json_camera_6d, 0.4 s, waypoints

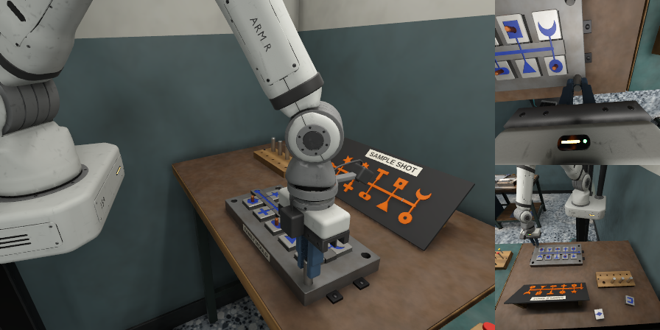R 99 161 460, 5 92 39, 44 33 -83, 15. Base. Camera 400, -4 -92 -40
{"arm": {"position": [0.099, 0.161, 0.460], "rotation": [0.896, -0.215, 0.387, 0.440, 0.332, -0.834], "gripper": 0.015}, "base": [0.000, 0.000, 0.000]}

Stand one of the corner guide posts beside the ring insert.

{"arm": {"position": [0.099, 0.161, 0.460], "rotation": [0.896, -0.216, 0.387, 0.440, 0.332, -0.834], "gripper": 0.029}, "base": [0.000, 0.000, 0.001]}
